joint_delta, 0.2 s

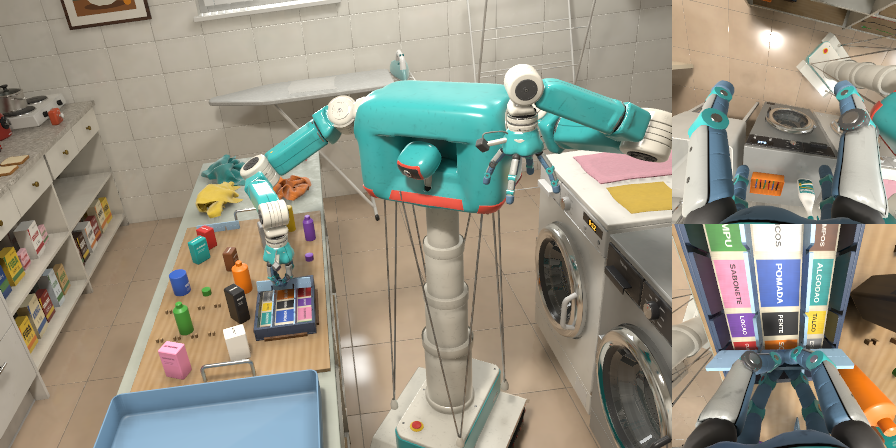R joints 39 52 -46 105 -119 95 -28, 427 -303 81, 2 -6 -100, -20 -98 6, 2, tips 0 -6 122, 8 0 122, 0 9 123, -9 0 122. L joints 74 80 -32 120 -63 115 -25, 328 322 422, 0 0 -100, 0 -100 0, 126, tips 0 73 123, 73 0 123, 0 -73 123, -73 0 123. Torso joints 568. Base. Camera 1483 644 996, -72 -50 -47, -51 85 -12

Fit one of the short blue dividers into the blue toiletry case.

R500497495498494499501498t500526479i465501465m500463464r535501468 B500500500
